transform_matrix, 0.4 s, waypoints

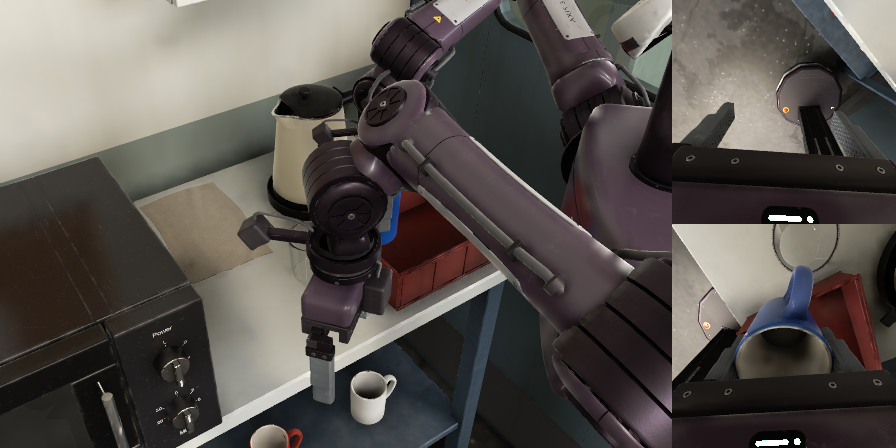R 388 -223 163, 0 1 -100, 40 -92 -1, 79. L 369 181 292, -1 0 -100, -14 -99 0, 110. Camera 288 661 866, 14 -76 -64, -98 -19 1
right matrix: 0.916 0.402 0.001 0.388 0.402 -0.916 0.006 -0.223 0.003 -0.005 -1.000 0.163; gripper: 0.079
left matrix: 0.991 -0.135 -0.007 0.369 -0.135 -0.991 0.001 0.181 -0.007 0.000 -1.000 0.292; gripper: 0.110

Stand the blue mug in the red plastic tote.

right matrix: 0.940 0.341 0.002 0.343 0.341 -0.940 0.003 -0.294 0.003 -0.002 -1.000 0.142; gripper: 0.069
left matrix: 0.991 -0.135 -0.007 0.370 -0.135 -0.991 0.002 0.180 -0.007 -0.001 -1.000 0.292
